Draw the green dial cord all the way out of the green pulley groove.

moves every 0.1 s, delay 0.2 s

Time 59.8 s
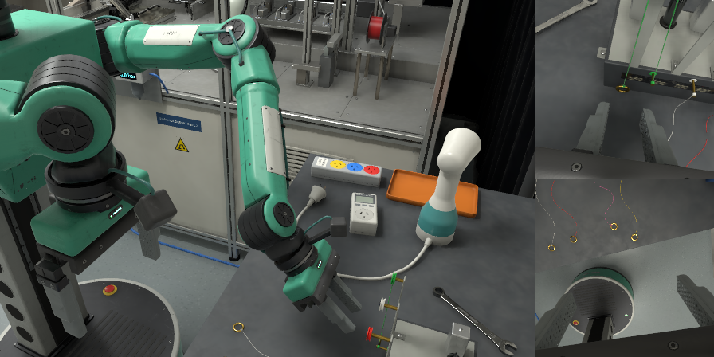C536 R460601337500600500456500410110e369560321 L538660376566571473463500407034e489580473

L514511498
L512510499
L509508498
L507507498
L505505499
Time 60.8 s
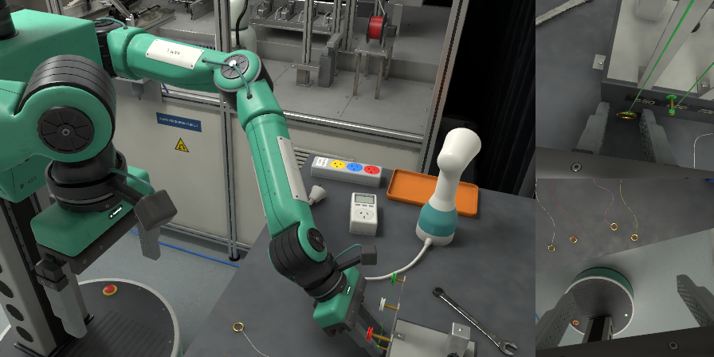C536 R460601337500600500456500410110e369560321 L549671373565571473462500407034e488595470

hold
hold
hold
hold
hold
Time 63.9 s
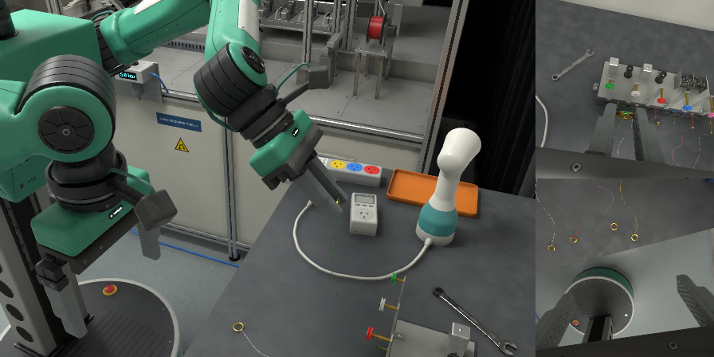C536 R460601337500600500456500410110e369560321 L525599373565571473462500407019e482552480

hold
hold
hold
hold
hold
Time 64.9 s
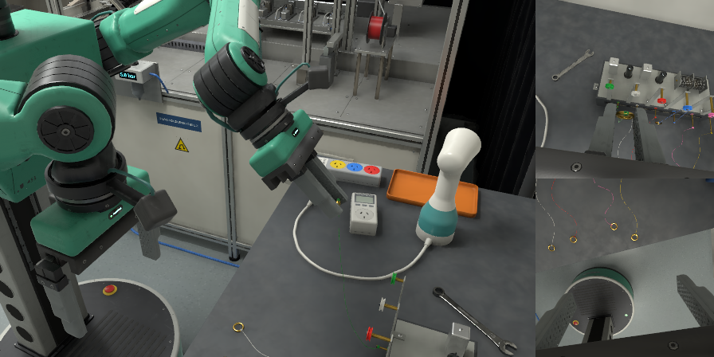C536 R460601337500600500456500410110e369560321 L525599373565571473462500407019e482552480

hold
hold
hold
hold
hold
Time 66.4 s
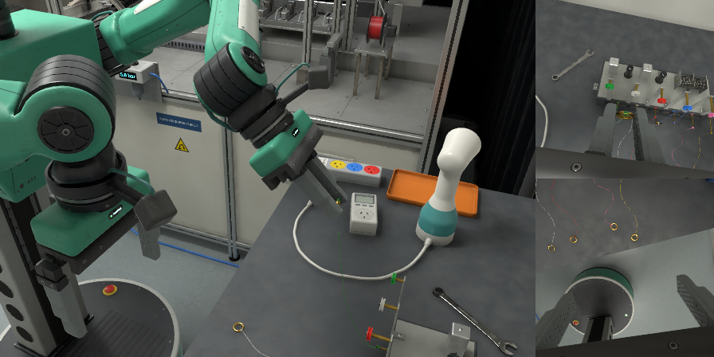C536 R460601337500600500456500410110e369560321 L525599373565571473462500407019e482552480

hold
hold
hold
L494507507501500503500e501501499
L488516512503500506500
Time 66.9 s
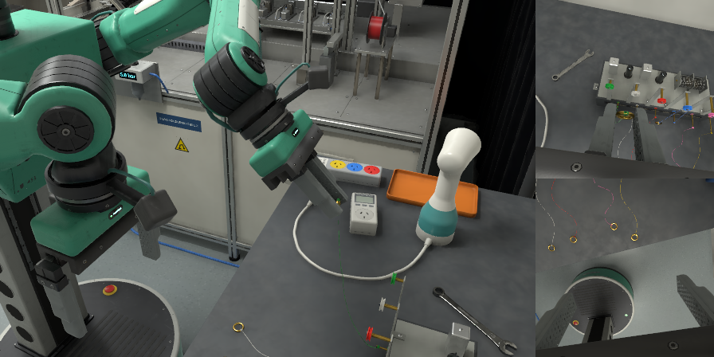C536 R460601337500600500456500410110e369560321 L525599373565571473462500407019e482552480

L484524517504500508500
L480531520504500511500
L478536522505499513500
L477539523506500514500
L478540523506500514500
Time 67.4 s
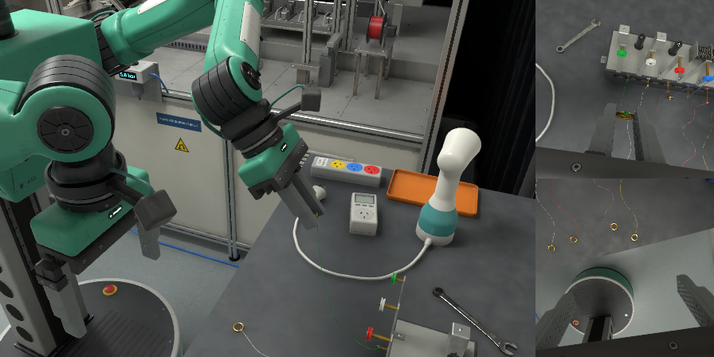C536 R460601337500600500456500410110e369560321 L518611380555581478463500407019e485553484

L479541522505500514500
L481542521505500514500
L482544519506500514500
L486545516506500513500e509527499
L490545513505500513500e508529497
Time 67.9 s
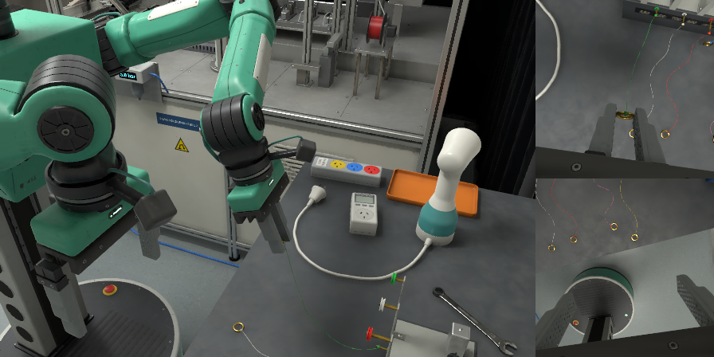C536 R460601337500600500456500410110e369560321 L508632390534593486463500407019e491563489

L492543511505500512500
L493540510505500511500
L492536508504500510500
L492532507503500509500
L492527506502500507500
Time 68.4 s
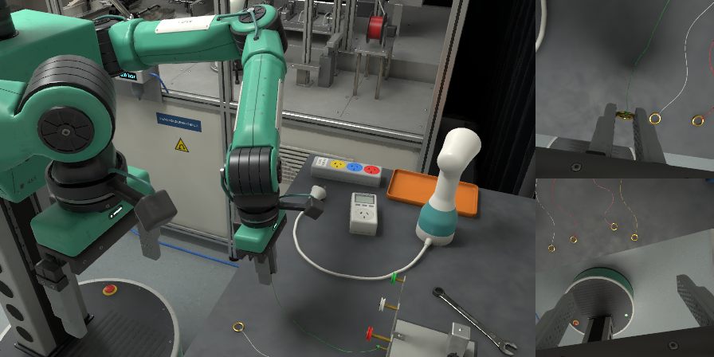C536 R460601337500600500456500410110e369560321 L502656397511599496463500407019e496578489

L492524506502500505500
L492519505
L492516505
L494512504
L495509503
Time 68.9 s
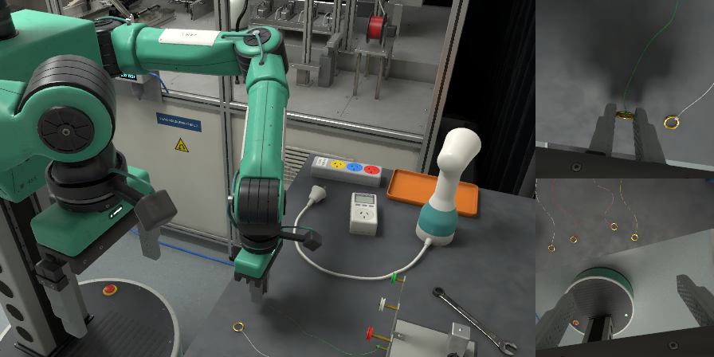C536 R460601337500600500456500410110e369560321 L498671399500600500463500407019e497589488

L497504502
hold
hold
L500499501500500500515
hold
hold
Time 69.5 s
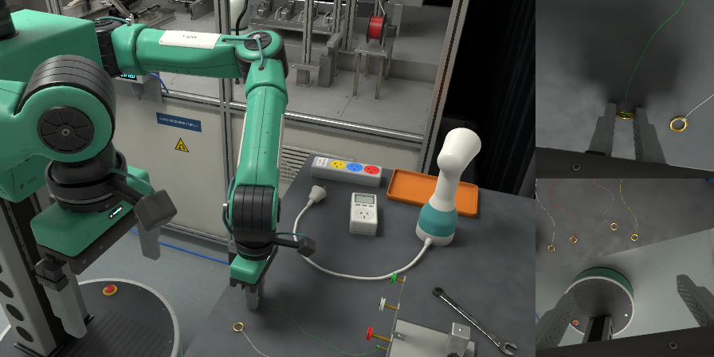C536 R460601337500600500456500410110e369560321 L496676400500600500463500407019e497591488

hold
L499497502
L499491502
L500484501499500500526
L500473501e499484501
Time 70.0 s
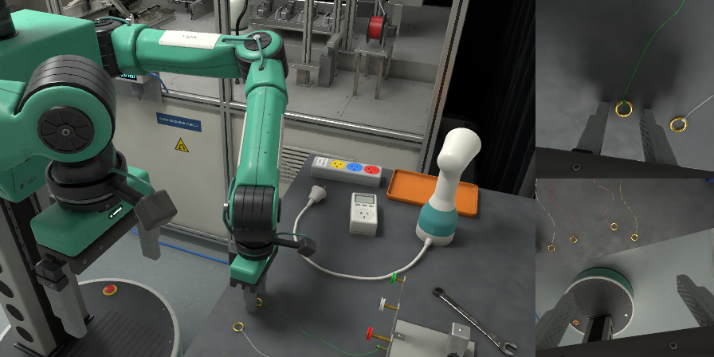C536 R460601337500600500456500410110e369560321 L496676400500600500463500407034e497591488

L500463501500500500539
L500456501
L500456502500500500529
L500459502
L499464501
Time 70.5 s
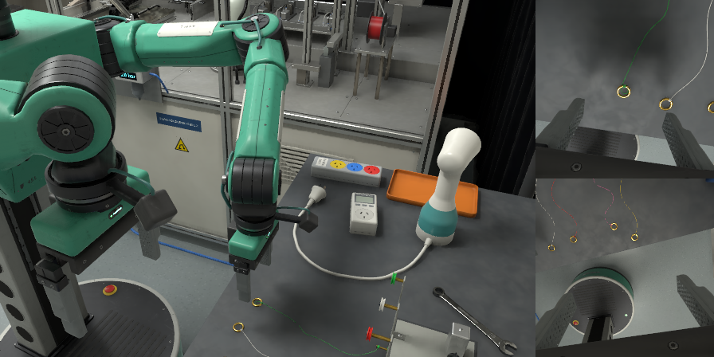C536 R460601337500600500456500410110e369560321 L496660400500600500463500407085e497581490

L499474501
L500485501
L500493501
hold
hold
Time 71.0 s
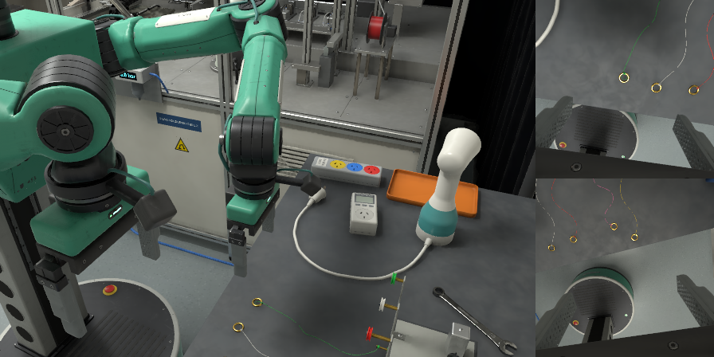C536 R460601337500600500456500410110e369560321 L496644400500600500463500407110e496573492

hold
hold
hold
hold
hold
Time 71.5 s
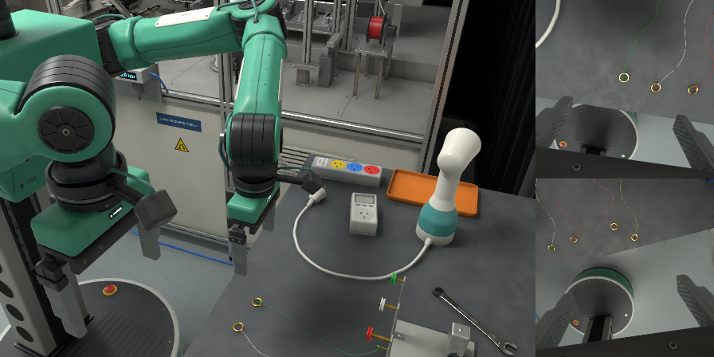C536 R460601337500600500456500410110e369560321 L496643400500600500463500407110e496573492

hold
hold
hold
hold
hold
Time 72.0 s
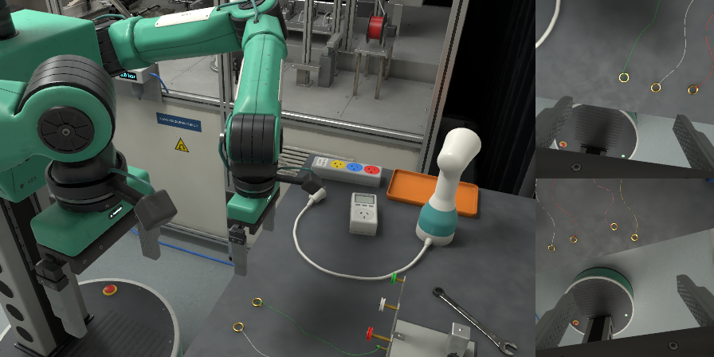C536 R460601337500600500456500410110e369560321 L496643400500600500463500407110e496573492

done
